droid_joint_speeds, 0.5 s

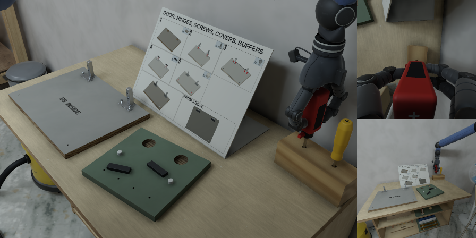R joints 102 70 -122 95 -69 1 149, 682 -639 148, 0 -1 -100, 82 -57 1, 36, tips 0 -31 158, 15 27 160, -15 28 160. Torso joints 881. Base. Camera -70 -589 662, 76 28 -59, 33 -94 -1

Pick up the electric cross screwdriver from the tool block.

[0.23, 0.04, 0.02, 0.07, -0.23, 0.07, 0.02, 0.86, 0.000, 0.000, 0.000, 0.000, 0.000, 0.000, 0.000, 0.000, 0.000, -0.005, 0.000, 0.000, 0.000]
